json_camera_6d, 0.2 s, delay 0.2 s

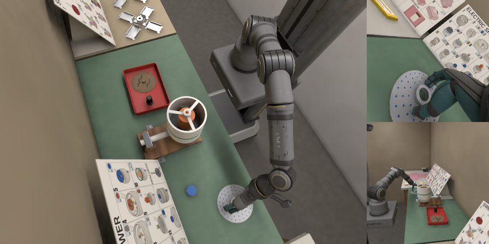R 187 286 746, -6 38 93, -86 45 -24, 55, tips 13 5 104, 20 73 106, 6 73 105. Base. Camera 804, 5 -38 -92
{"arm": {"position": [0.187, 0.286, 0.746], "rotation": [0.507, 0.809, -0.297, -0.860, 0.453, -0.236], "gripper": 0.055, "thumb": [0.013, 0.005, 0.104], "index": [0.020, 0.073, 0.106], "middle": [0.006, 0.073, 0.105]}, "base": [0.000, 0.000, 0.000]}

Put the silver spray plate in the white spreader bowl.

{"arm": {"position": [0.187, 0.287, 0.747], "rotation": [0.508, 0.808, -0.298, -0.860, 0.453, -0.237], "gripper": 0.045, "thumb": [0.013, 0.011, 0.104], "index": [0.020, 0.069, 0.106], "middle": [0.006, 0.068, 0.105]}, "base": [0.000, 0.000, 0.000]}
